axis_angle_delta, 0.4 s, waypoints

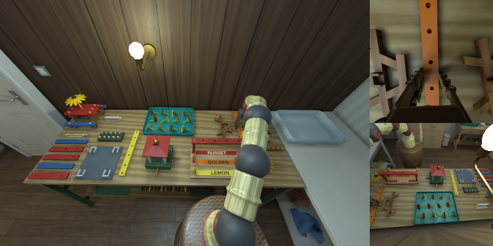R 614 -552 23, 0 0 -100, -36 -93 0, 39. Base. Camera 53 156 927, 62 -23 -75, -35 -94 0

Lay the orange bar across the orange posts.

position: -0.6 1.4 15.2; rotation: 0.01 0.01 -1.00 19.3; gripper: 2.5
base: 0.0 0.0 0.0
